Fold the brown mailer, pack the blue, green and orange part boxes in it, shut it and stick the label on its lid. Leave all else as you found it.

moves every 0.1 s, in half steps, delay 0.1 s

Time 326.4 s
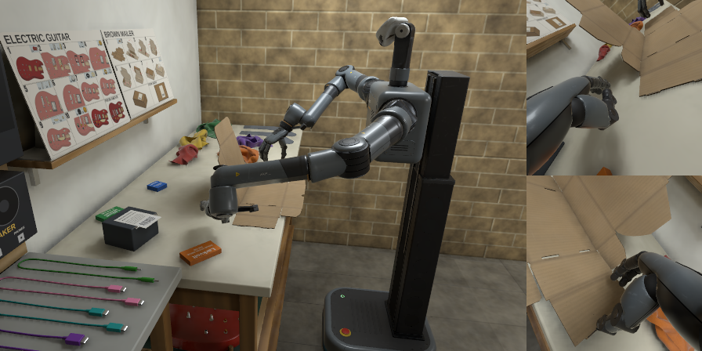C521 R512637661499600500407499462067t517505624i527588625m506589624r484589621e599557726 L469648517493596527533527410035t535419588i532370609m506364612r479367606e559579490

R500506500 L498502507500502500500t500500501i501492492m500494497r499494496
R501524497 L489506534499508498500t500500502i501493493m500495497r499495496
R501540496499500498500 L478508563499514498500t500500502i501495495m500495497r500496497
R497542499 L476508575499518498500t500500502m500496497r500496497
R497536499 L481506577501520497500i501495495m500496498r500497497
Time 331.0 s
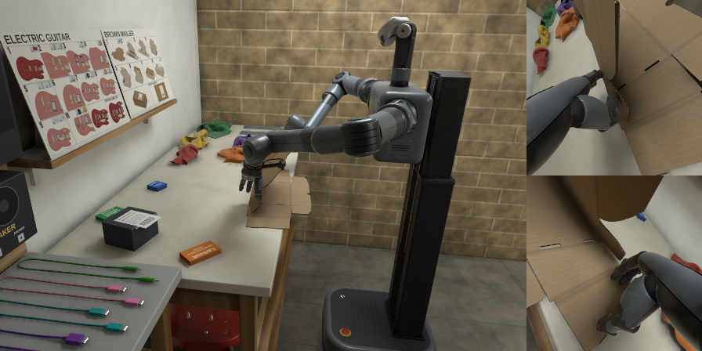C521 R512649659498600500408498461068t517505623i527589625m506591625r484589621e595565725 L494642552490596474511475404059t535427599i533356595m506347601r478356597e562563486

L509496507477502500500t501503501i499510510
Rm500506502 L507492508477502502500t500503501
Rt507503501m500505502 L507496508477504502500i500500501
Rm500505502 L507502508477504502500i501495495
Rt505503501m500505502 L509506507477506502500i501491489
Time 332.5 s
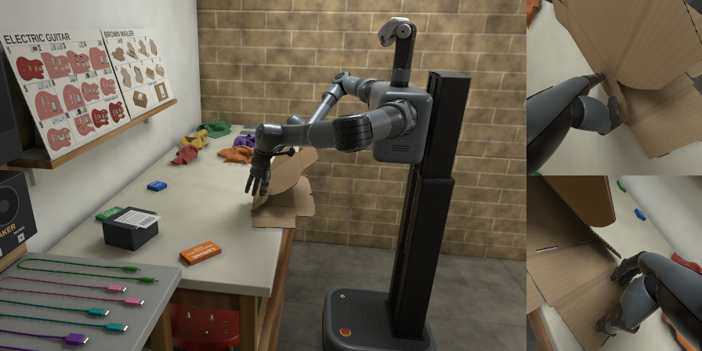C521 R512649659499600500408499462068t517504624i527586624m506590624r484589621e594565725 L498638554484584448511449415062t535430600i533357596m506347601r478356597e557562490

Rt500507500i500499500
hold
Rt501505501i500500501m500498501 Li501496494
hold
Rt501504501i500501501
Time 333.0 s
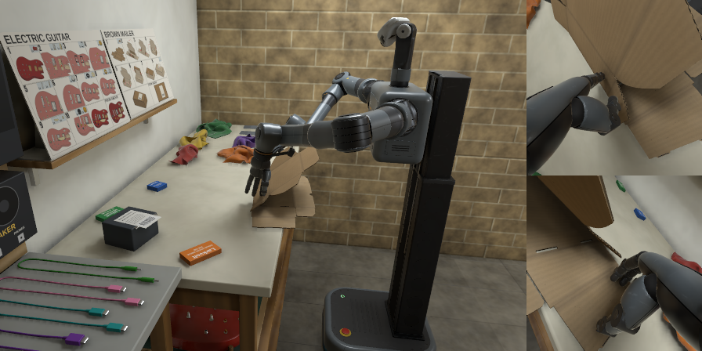C521 R512649659499600499408499462068t516503624i527586625m506589624r484589621e595565725 L498638554484584447511449415062t535430600i534355594m506347601r478356597e557562490

Rt501504500 Li501496494
Rt501505500i500501500
Rt501508500i500499500m500497500
Rt501507500m500498500 Li501496494
Rt501505501i500501500 L500510506493504498500
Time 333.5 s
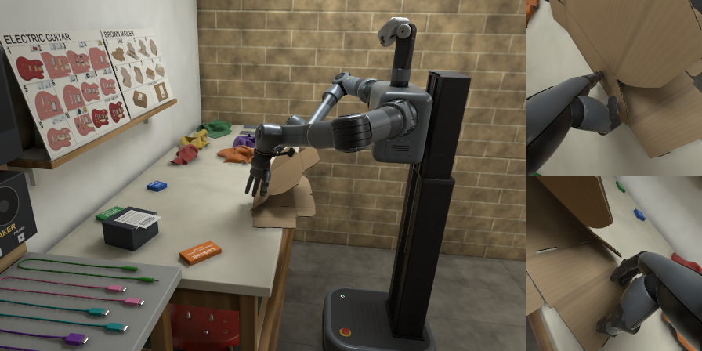C521 R512649659499600499408498462068t516503623i527586625m506589624r484589621e595565725 L498638554484583447511448415063t535430600i534354592m506346601r478356597e556562490

L501516510487508505500i501496494
Rt501504501m500499501 L504520511482512509500i500498496
Ri500502500 L508528512479514507500i500500499
Rt501503500 L511534513479514506500i500502503
Rt501504500i500501500 L512536509478510499500
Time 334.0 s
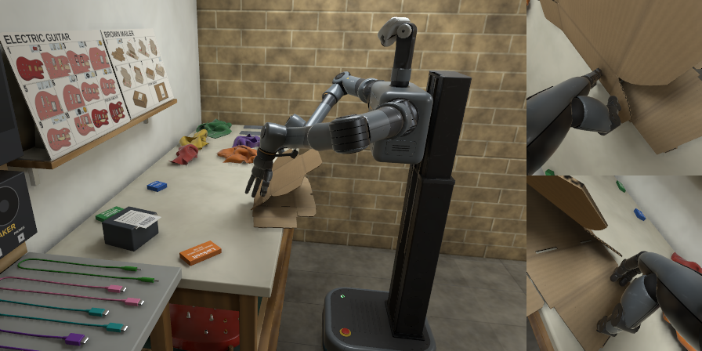C521 R512649659499600500408499462068t516504624i527586625m506590624r484589621e594565725 L498638556473577443513444418065t535430600i534351588m506346601r478356597e556564491

Li500502504
Ri500501500 L510536503480508492500i500502504
Rt501503500 Li500503504
Li499504506
Ri500502500
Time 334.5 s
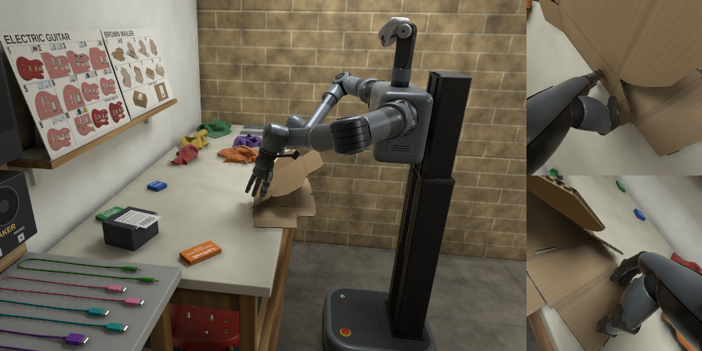C521 R512649659498600499408498462068t516503623i527586625m506590624r484589621e595565725 L498638556473578444513445417064t535430600i534352590m506346601r478356597e556564491

Li500502502
Rt501502501
Li500500501
Li500499498
Li500498496
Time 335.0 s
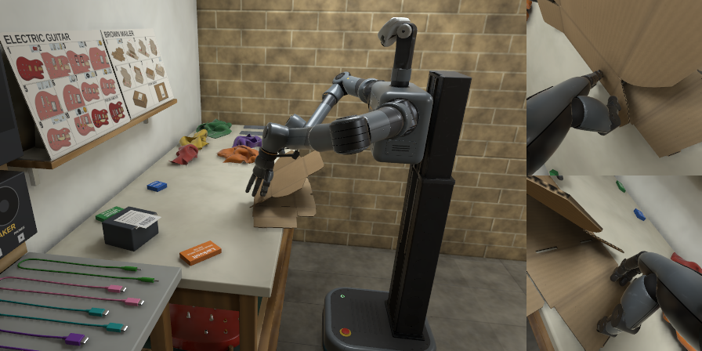C521 R512649659499600500408499462068t516504623i527586625m506590624r484589621e594565725 L498638556473578444513445418064t535430600i534351589m506346601r478356597e556564491

Li500501501
Li499509511
hold
Li499510512
Li499509511
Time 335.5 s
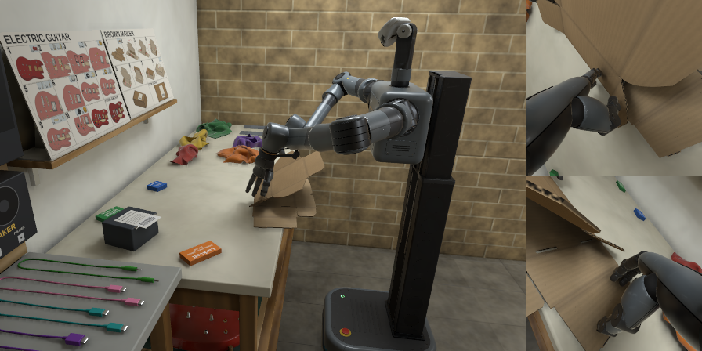C521 R512649659499600500408499462068t516504623i527586625m506590624r484589621e594565725 L498638557472578444513445417064t535430600i534353590m506346601r478356597e556564491

Li499507509
Li499506508
Li499505507
hold
Li499506508
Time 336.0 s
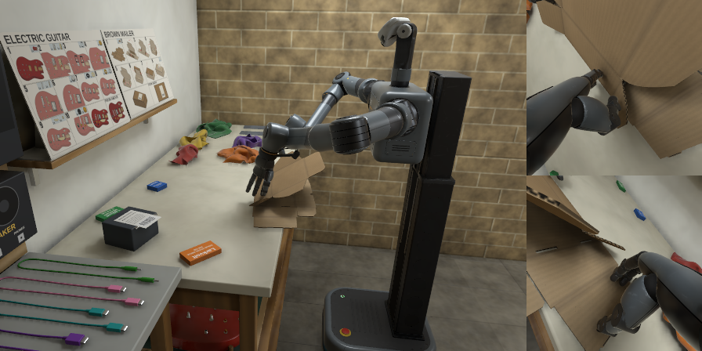C521 R512649659499600500408499462068t516504623i527586625m506590624r484589621e594565725 L498638557472578444512445417064t535430600i534353591m506346601r478356597e556564491

Li499508510
Li499510512
hold
Li499510512
Li499510512
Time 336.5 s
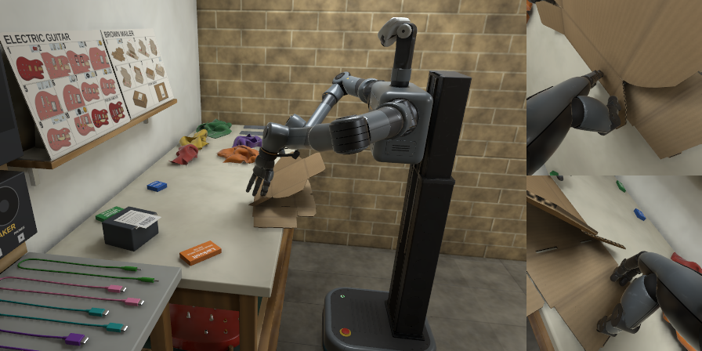C521 R512649659499600500408499462068t516504623i527586625m506590624r484589621e594565725 L498638557472578444512445417063t535430600i534354592m506346601r478356597e556564491

hold
Li499507509
Li500503504
Li500499500
Li500497496
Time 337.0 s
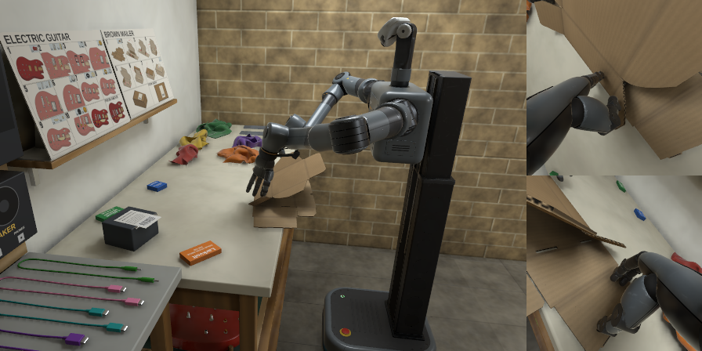C521 R512649659499600500408499462068t516504623i527586625m506590624r484589621e594565725 L498639557472578444512445418064t535430600i534353592m506346601r478356597e555564491

Li500497496
Li500501502
Li500503504
Li499504507
Li499507510
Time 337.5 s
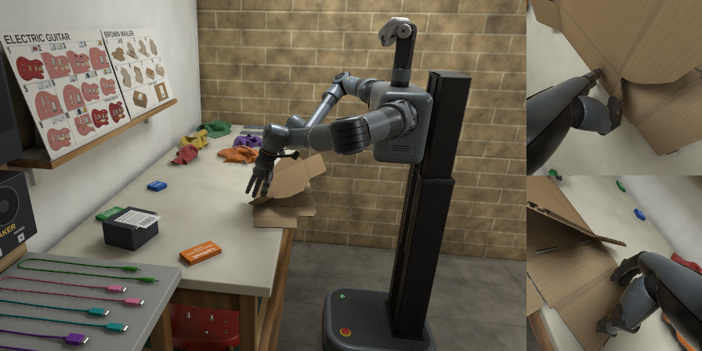C521 R512649659499600500408499462068t516503624i527586625m506589624r484589621e594565725 L498639556473577443513444418065t535430600i534351588m506346601r478356597e556564491

Li499510512
Li499510512
Li499510512
Li499510512
Li499510512
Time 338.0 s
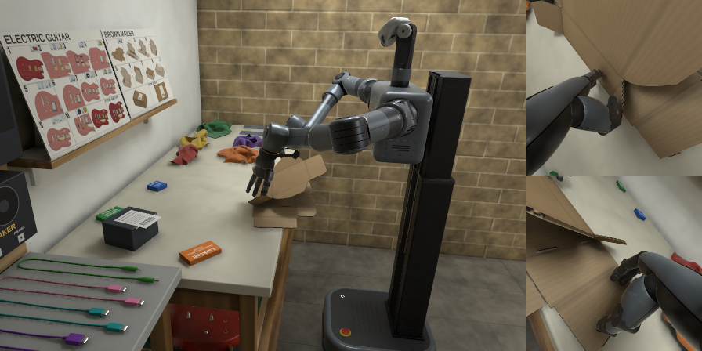C521 R512649659499600500408499462068t516504623i527586625m506590624r484589621e594565725 L498639557472578444512445418064t535430600i534353591m506346601r478356597e555564491

Li499510512
Li499510512
Li499510512
Li499509511
Li499506508
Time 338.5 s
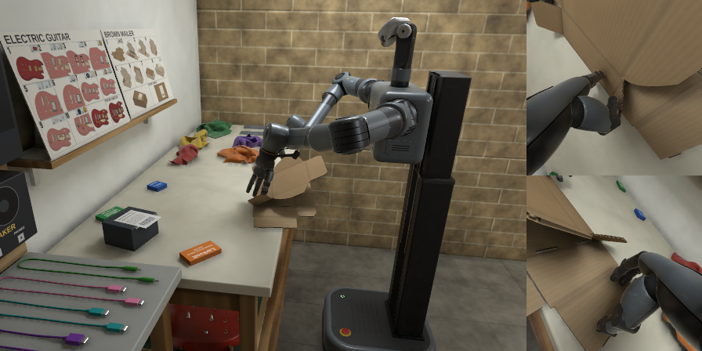C521 R512649659499600499408499462068t516504624i527586625m506590624r484589621e594565725 L498639558472578444512445418063t535430600i534354593m506346601r478356597e555564491

Li500503504
Li500499500
Li500498497
Lt501502502i500498497
Li500502503
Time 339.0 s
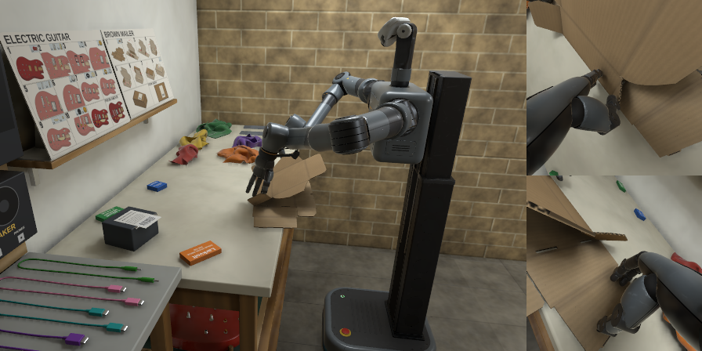C521 R512649659499600500408499462068t516504623i527586625m506590624r484589621e594565725 L498639557473577443512444418062t534428597i534352589m506346601r478356597e555564491

Lt502504503i499505507
Li499507509
L504528499490502489500t503503503i499507510
L499522498498496484500i499509511
L496518495507496483500
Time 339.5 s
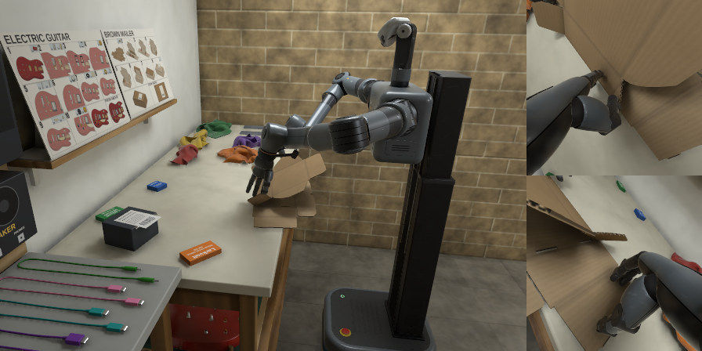C521 R512649659499600500408499462068t516503623i527586625m506590624r484589621e594565725 L498639557478581446512447416063t537430599i534355594m506346600r478356597e555564491

L492514490514496486500t498502502i500502502
L490514484519498489500t495502502
L488516485524498489500t495502501m500498497
L489516487528498488500t499502500i500501500
L487514488528500490500t502502500i500502501
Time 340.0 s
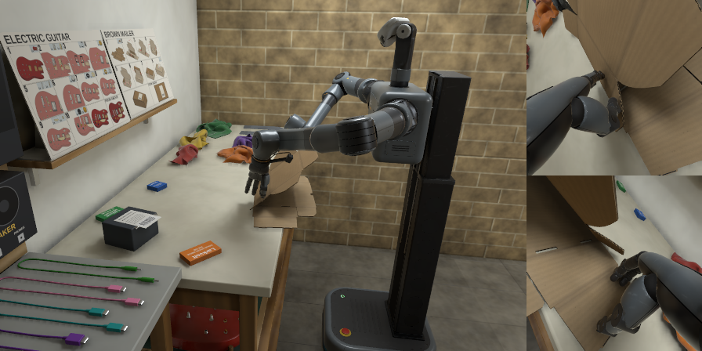C521 R512649659499600499408499462068t516503623i527586625m506589624r484589621e595565725 L498643554490594467510468406064t533432600i533357596m506346601r478356597e561563487

L486516490531500491500t504503501i500502502
L484516491531500491500t505503501i500500501
L484516491531500491500t505503501
L483516493531500491500t503503501i500499500
L482512496531500491500t499503501
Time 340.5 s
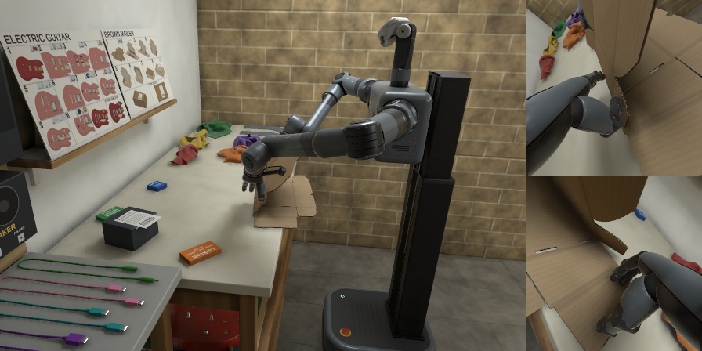C521 R512649659499600499408499462068t516503623i527586625m506589624r484589621e595565725 L495646553498600496509496400066t539435600i533357597m506346601r478356597e564566485

L478506497531500491500t495503502
L473500501531500491500t492503501i500500499e490522508
L469494503531502491500t492503501i500499498
L462482507531502493500t496502501i500500499
L457472509531498493500t502502500
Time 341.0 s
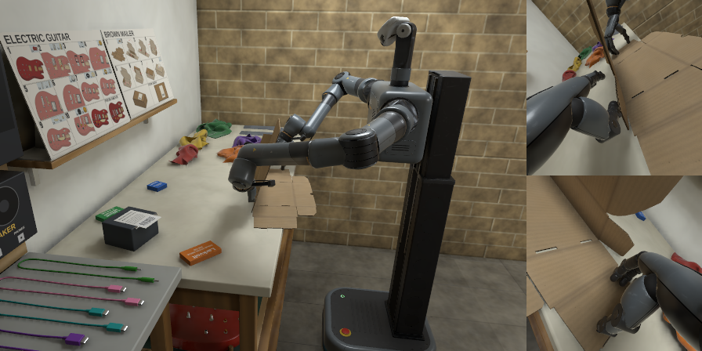C521 R512649659499600499408499462068t516503623i527586625m506589624r484589621e594565725 L489644554505596527508526404071t530439602i533357595m506346601r478356597e561574488

L465476508522498496500t504501500
L483492506510500499500t504501500
hold
hold
hold
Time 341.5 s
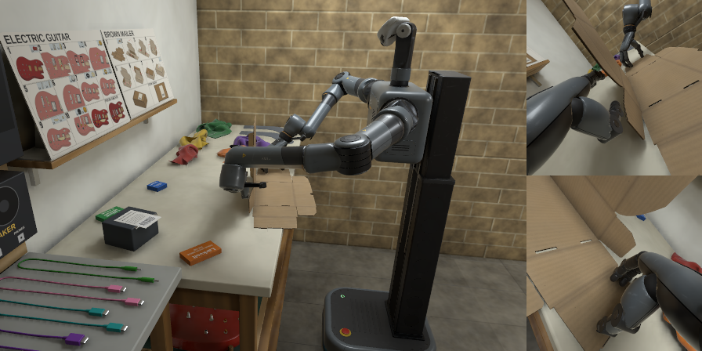C521 R512649659499600499408499462068t516503623i527586625m506589624r484589621e594565725 L485640555506593537509536407072t535440602i533357596m506346601r478356597e559577490

L496502501
R503524509501500496500t501502500i500503500m500500501 L494504489497498499500
R501504508501490496500t501496501i501508501m500505501r500506500 L493506450496492501500
R499480504501482497500t501488499i501515500m500511500r499512500 L494506413498488505500
R496460495502474499500t500484498i502516499m500513500r499516500 L500508398496484508500e537480472
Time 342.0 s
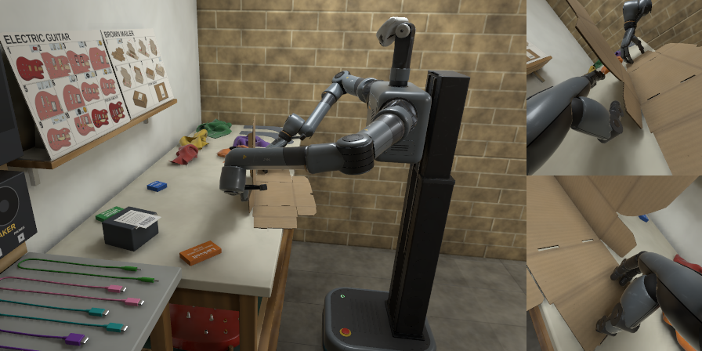C521 R512647660500600500411500455079t517499624i528595625m506594625r483595621e595562725 L483641544503593535514535407072t535440602i533357596m506346601r478356597e563576487

R493452486503470501500i501509499m500513500 L512514396496480508500e545480471
R491458480503468503500i501505499r499507499 L524522402498474507500e558492466
R487468477503468503500 L540532416498472507500e572496464
R487472477504468501500r500501500e476476487 L564538441500478506500e582498468
R487470477505470502500e474472486 L581536465501486504500e582492475
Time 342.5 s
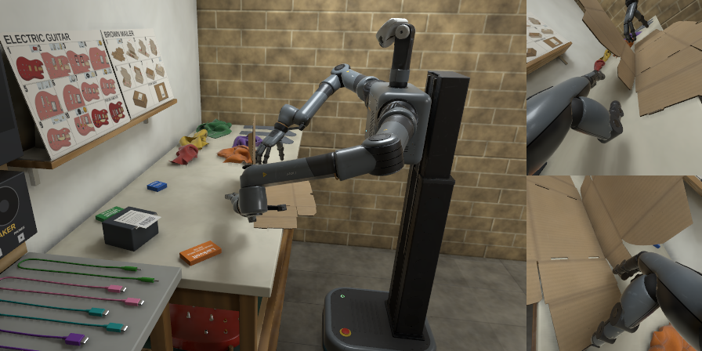C521 R509636654497600502429500430096t516487622i529605624m506607625r482607621e591553723 L492648520489594533532535412072t535440602i533357596m506346601r478356597e580572477

R488472479503470503500 L593540481503492503500e577494479
R491478480503472503500 L586534490504496501500e562492484
R494486489503484501500 L549520495e531494493
Le512504498
R496500501
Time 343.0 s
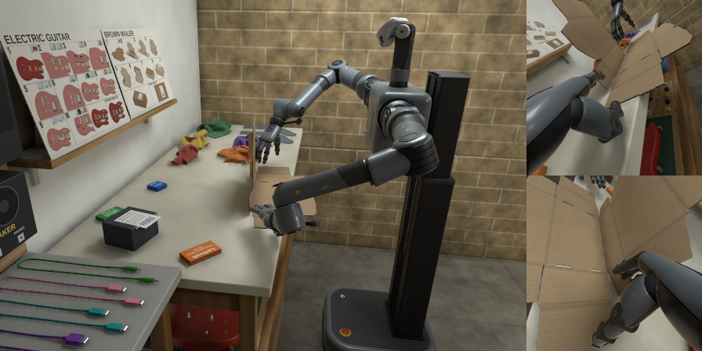C521 R507631650495600504443500418096t516487622i529605624m506607625r482607621e586550720 L508654517486593534535537414072t535440602i533357596m506346601r478356597e594570474

hold
hold
hold
hold
hold
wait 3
